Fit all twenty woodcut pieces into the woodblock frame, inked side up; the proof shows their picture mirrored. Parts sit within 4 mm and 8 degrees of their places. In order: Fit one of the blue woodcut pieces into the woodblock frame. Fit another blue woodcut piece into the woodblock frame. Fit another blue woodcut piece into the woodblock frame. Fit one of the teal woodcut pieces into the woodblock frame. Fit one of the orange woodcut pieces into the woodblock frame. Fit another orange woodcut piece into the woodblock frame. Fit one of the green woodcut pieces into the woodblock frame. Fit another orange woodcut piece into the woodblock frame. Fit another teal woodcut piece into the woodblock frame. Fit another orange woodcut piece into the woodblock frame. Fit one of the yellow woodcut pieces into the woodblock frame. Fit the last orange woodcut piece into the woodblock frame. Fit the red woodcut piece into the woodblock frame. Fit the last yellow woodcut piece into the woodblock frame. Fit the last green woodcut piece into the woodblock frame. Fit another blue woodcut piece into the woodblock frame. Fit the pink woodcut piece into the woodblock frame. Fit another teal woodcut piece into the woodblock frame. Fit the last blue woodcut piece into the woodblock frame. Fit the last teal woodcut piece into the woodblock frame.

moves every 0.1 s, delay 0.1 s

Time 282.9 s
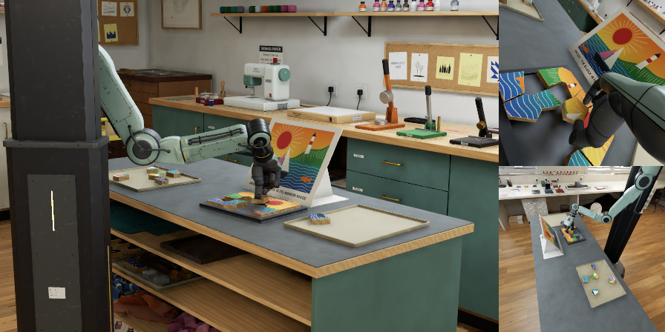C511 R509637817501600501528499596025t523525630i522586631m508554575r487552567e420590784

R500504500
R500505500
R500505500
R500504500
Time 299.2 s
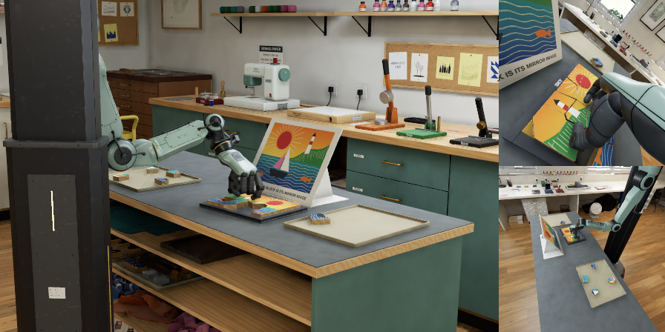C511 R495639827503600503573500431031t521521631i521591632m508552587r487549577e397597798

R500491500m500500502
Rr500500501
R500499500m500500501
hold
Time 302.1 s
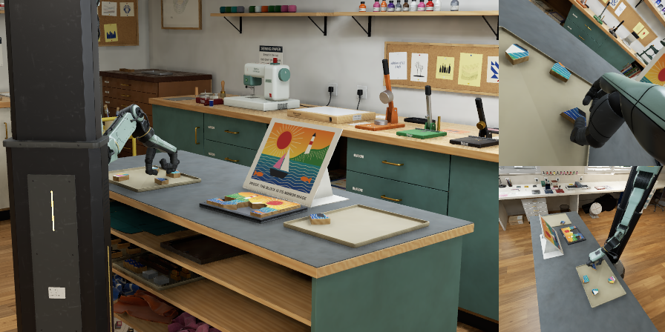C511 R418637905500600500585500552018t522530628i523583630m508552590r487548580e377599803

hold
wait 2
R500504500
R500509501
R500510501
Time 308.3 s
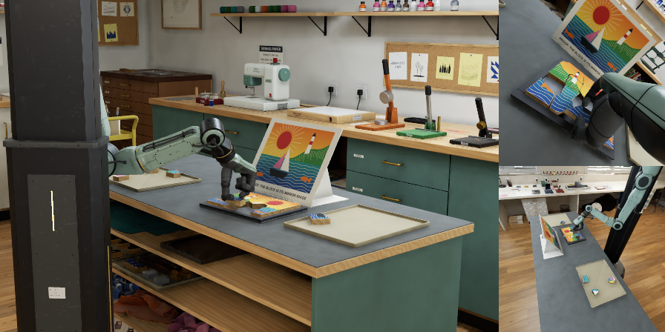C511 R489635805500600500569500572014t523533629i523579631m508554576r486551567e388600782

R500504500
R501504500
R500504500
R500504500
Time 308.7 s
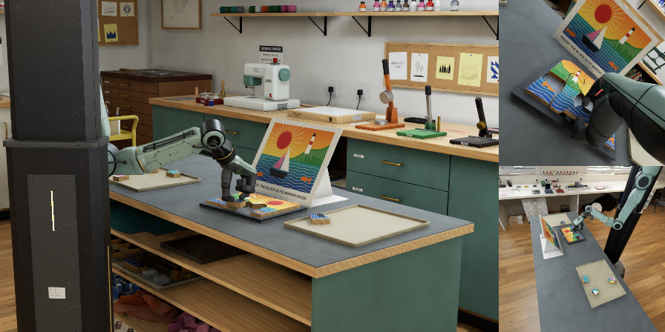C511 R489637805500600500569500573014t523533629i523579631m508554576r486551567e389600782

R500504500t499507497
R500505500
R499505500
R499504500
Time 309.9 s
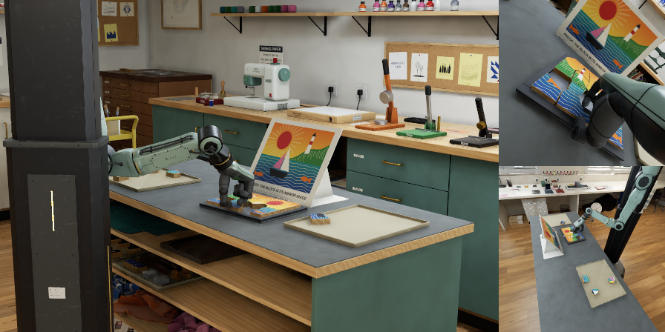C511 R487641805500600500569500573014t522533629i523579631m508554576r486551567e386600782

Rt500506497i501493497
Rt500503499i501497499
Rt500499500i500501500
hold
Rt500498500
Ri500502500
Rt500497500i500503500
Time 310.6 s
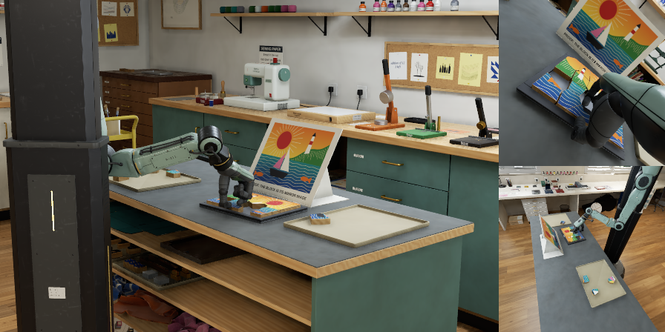C511 R487641805500600500569500573016t522532629i523580631m508554576r486551567e385600782

Rt500498500m500499503r500499502
Rt500499500m500498508r500499506
R501497500m500498509r500497508
R500493500m500499508r500498508
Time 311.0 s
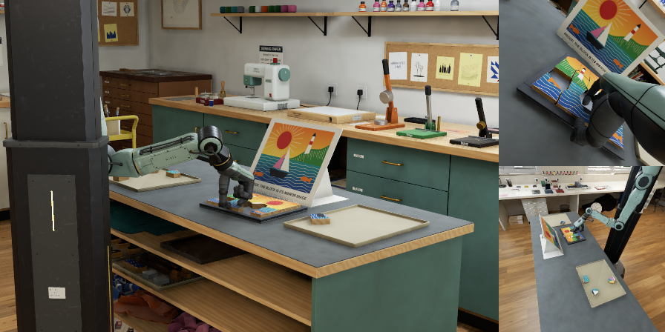C511 R487641805500600500569500573019t522530629i523583631m508552581r487550571e385600782

R500490500m500500506r500499506
R500489500r500500504
R500492500
Rm500501501
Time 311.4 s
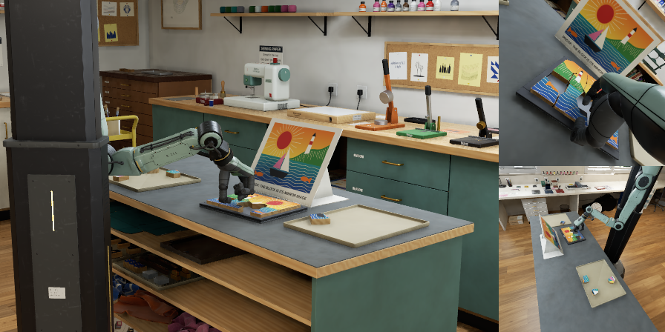C511 R487637805500600500569500573018t522530629i523583631m508552588r487549579e386600782

hold
Rm500500501
Rt500499500i499501500
R497493503500498500500t500496500i499504499
R493484508500496500500t500494500i499506499
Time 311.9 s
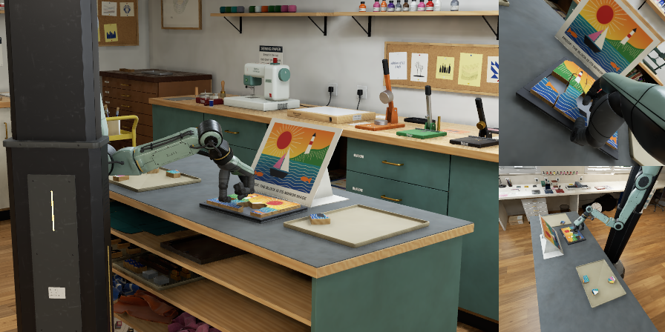C511 R487637805500600500569500573019t522529629i523583631m508552590r487549579e386600782

R486482516500493500500
R478486524500489500500
R469491533500485500500
R461495541500481501500
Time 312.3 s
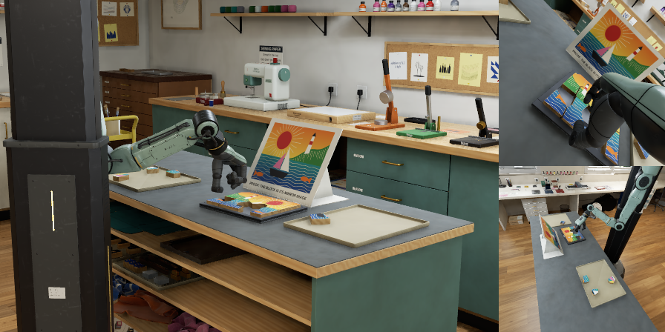C511 R479630814501600499558500581027t522524629i522589630m508552590r487549579e385600783

R458497545501479501500
R457499547501479501500
R457500546501479501500
R457501546501478501500
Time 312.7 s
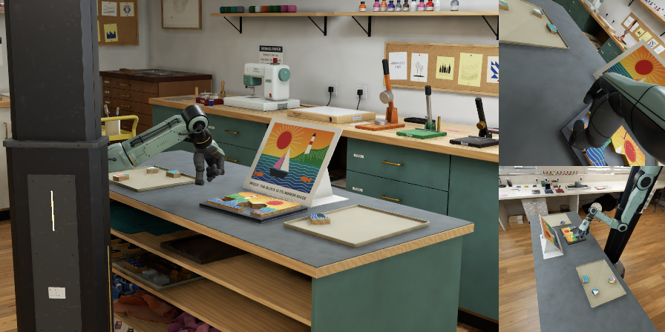C511 R461629833501600499530501595028t522524629i522589630m508552590r487549579e378601784

R457500546501478501500
R457500546501479501500
R457500546501479501500
R456500547501478501500
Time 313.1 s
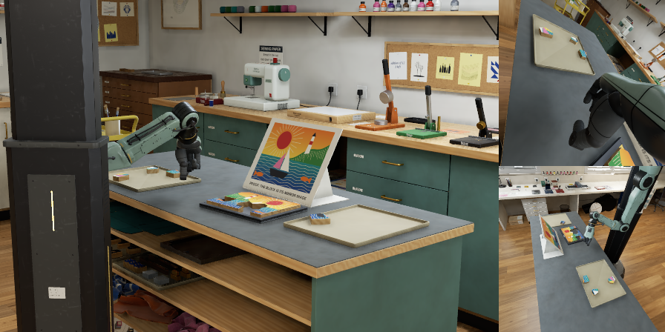C511 R441629853501600499498501600028t522524629i522589630m508552590r487549579e376601784

R457500547501478501500
R457500547502479502500
R457500546502479502500
R457500546501479501500
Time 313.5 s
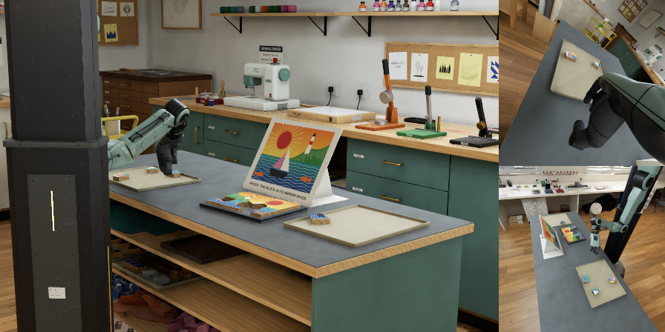C511 R422629873501600499466501594028t522524629i522589630m508552590r487549579e379601789

R457500547501479501500
R457500547501479501500
R457500547501479501500
R457500547501479501500
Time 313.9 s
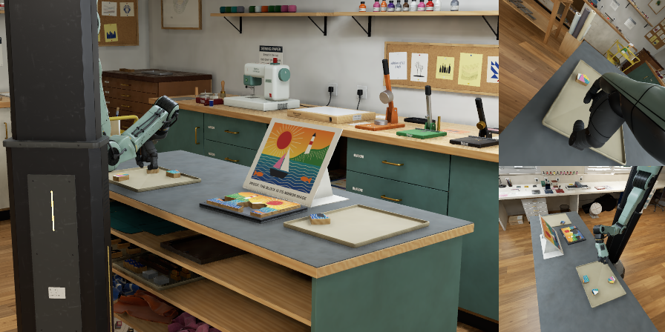C511 R403629893501600499438501578028t522524629i522589630m508552590r487549579e384599801

R457502547501478501500
R457505546501479502500
R463510540501482502500
R471515532501486501500
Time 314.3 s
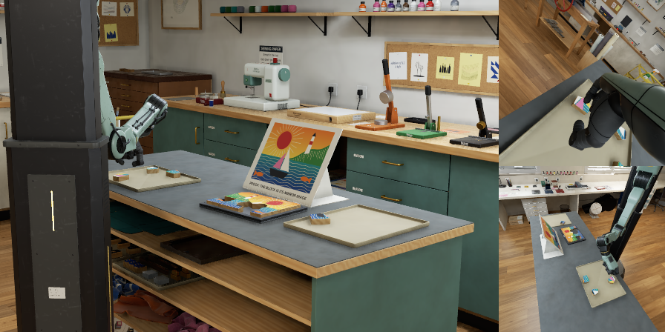C511 R384630913500600499416501554028t522524629i522589630m508552590r487549579e386593820

R480515523502490501500
R487512514502494500500
R494507507501497500500
R498503502
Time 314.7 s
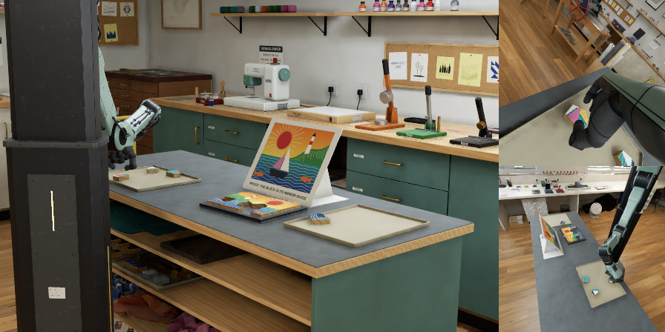C511 R376636922500600499409501542028t522524629i522589630m508552590r487549579e385589830

hold
hold
hold
hold
hold
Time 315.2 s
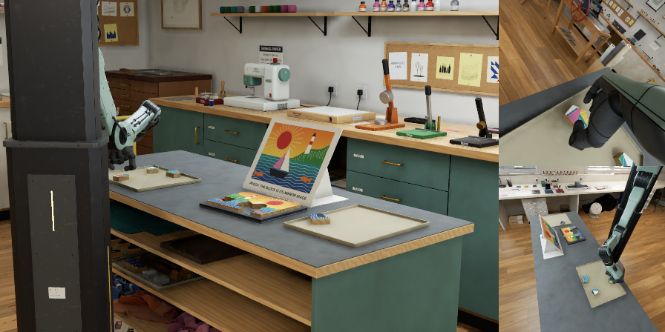C511 R376637922500600500409500542028t522524629i522589630m508552590r487549579e385588831

R500505500
R500509500
R500510500
R500509500
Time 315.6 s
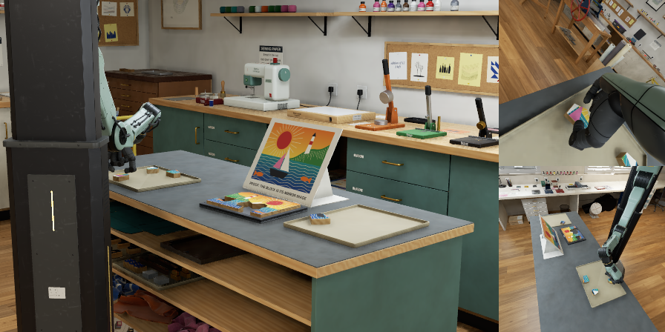C511 R376639922500600500409500542028t522524629i522589630m508552590r487549579e385588831

R500507500
R500504500
hold
hold
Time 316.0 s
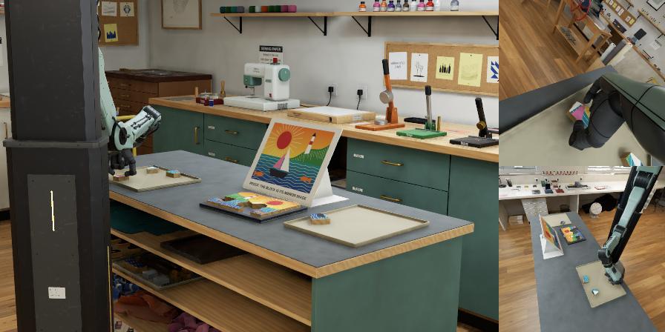C511 R376642922500600500409500542028t522524629i522589630m508552590r487549579e385588831

R500500500t500502500i500499500
Rt500505500i500495500
hold
Rt500504500i500496500
Rt500499500i500500501
Rt500501499i500497499m500500499
Rt501504498i501495498m500500496r500500497
Rt501507498i501492497
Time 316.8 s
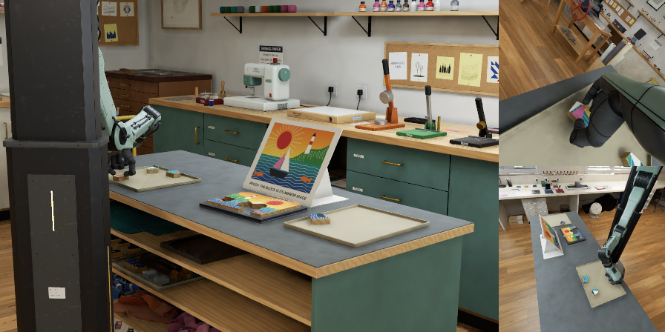C511 R376642922500600500409500542022t522527629i522585631m508552590r487549579e385588831

Rm500500496r500500496
Rm500500496r500500497
Rm500500496r500500497
Rt500508498m500500496r500500497
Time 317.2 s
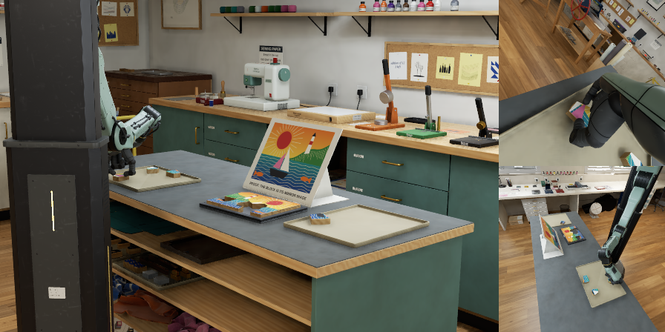C511 R376642922500600500409500542022t522527629i522585630m508552584r487549575e385588831

Rm500500496r500501497
hold
R500497500m500500497r500501497
R500493500m500501497r500501497
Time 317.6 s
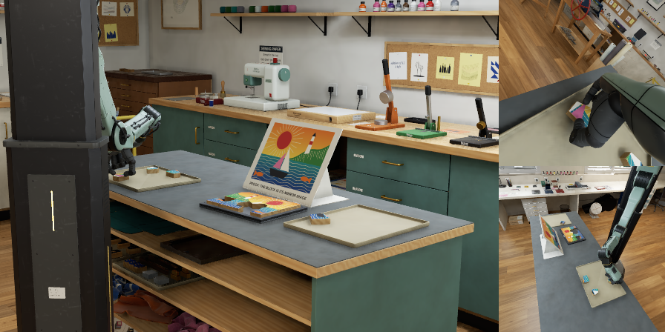C511 R376642922500600500409500542022t522527629i522585630m508552579r487549571e385588831

R500487500
R501483499
R504482496500502500500m500501499r500501498
R509483492500503500500
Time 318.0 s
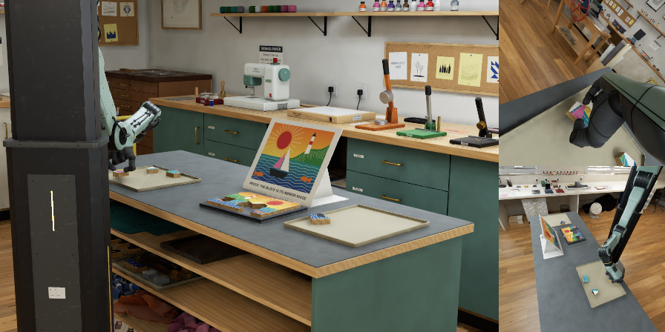C511 R376637922500600500409500542022t522527629i522584630m508553577r487550569e385588831

R517485484500505500500
R525488477500508500500
R535493468499511501500
R542496461499514500500
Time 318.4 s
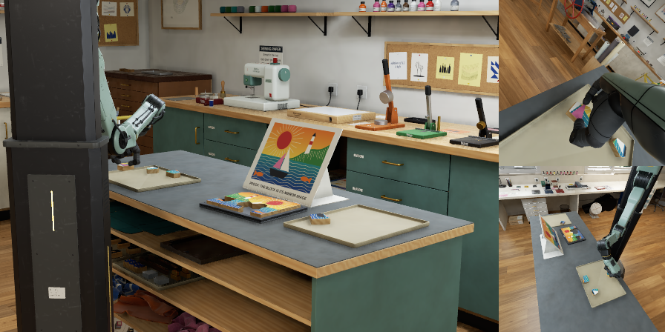C511 R383630915500600501413500550023t522527629i522584630m508554576r487551567e386591824

R545499458499515500500
R546500458499515500500
R546501458499514500500
R546501458499514499500
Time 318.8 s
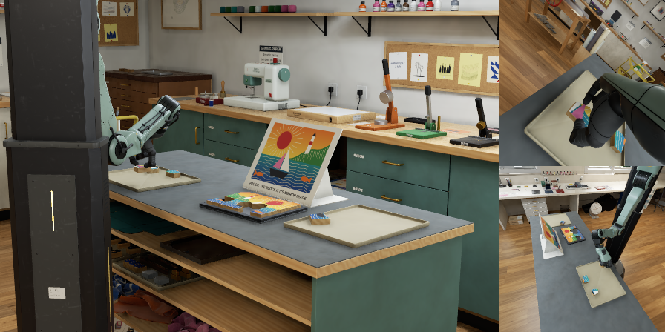C511 R402629898499600501426499567023t522527629i522584630m508554576r487551567e388596809

R546501458499515499500
R545501458499515499500
R545501458499514499500
R546501459499514500500
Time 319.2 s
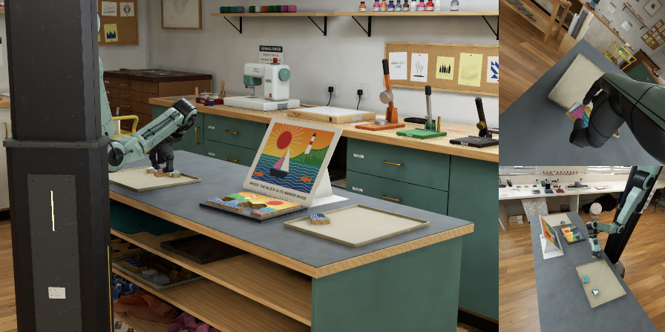C511 R423629880499600501443499582023t522527629i522584630m508554576r487551567e388599798

R547501459499515500500
R546501458498515499500
R546500457498515499500
R546500458499515499500
